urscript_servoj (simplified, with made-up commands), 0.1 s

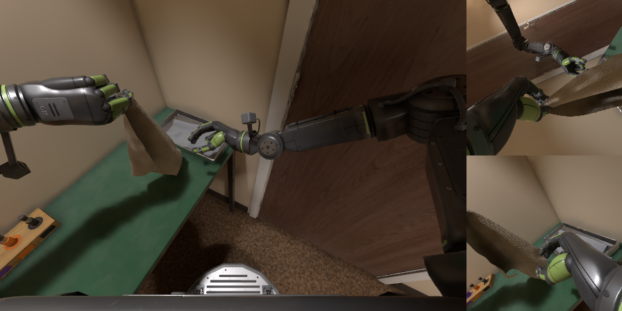R joints 95 24 -124 103 125 19 43, 455 112 146, -25 89 -37, 96 27 1, 24, tips 15 28 124, 23 67 125, 7 68 125, -10 40 65, -21 40 58. L joints 95 94 -83 132 128 -28 -109, 425 227 325, 92 -24 -32, 25 97 1, 0, tips 15 -41 124, 25 -50 126, 6 -52 125, -10 -43 56, -22 -42 51. Torso joints 391. Base. Head 0 52. Camera 97 2 553, 62 0 -79, 0 -100 0
right: servoj([1.6510, 0.4274, -2.1645, 1.8053, 2.1755, 0.3291, 0.7466])
right: rq_move(190)
right: set_thumb([0.015, 0.028, 0.124])
right: set_index([0.023, 0.067, 0.125])
right: set_middle([0.007, 0.068, 0.125])
right: set_ring([-0.010, 0.040, 0.065])
right: set_little([-0.021, 0.040, 0.058])
left: servoj([1.6597, 1.6354, -1.4400, 2.3047, 2.2344, -0.4901, -1.9101])
left: rq_move(255)
left: set_thumb([0.015, -0.041, 0.124])
left: set_index([0.025, -0.050, 0.126])
left: set_middle([0.006, -0.052, 0.125])
left: set_ring([-0.010, -0.043, 0.056])
left: set_little([-0.022, -0.042, 0.051])
set_torso([0.391])
set_base([0.000, 0.000, 0.0000])
set_head([0.0008, 0.9061])

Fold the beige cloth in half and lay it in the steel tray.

right: servoj([1.6619, 0.3859, -2.1834, 1.8218, 2.2228, 0.3698, 0.7199])
right: rq_move(179)
right: set_thumb([0.015, 0.025, 0.124])
right: set_index([0.023, 0.069, 0.125])
right: set_middle([0.007, 0.069, 0.125])
right: set_ring([-0.010, 0.040, 0.066])
right: set_little([-0.021, 0.039, 0.059])
left: servoj([1.6597, 1.6348, -1.4397, 2.3050, 2.2331, -0.4900, -1.9086])
left: set_thumb([0.016, -0.052, 0.119])
left: set_index([0.022, -0.043, 0.123])
left: set_middle([0.005, -0.046, 0.122])
set_base([0.000, 0.000, -0.0005])
set_head([-0.0014, 0.9048])
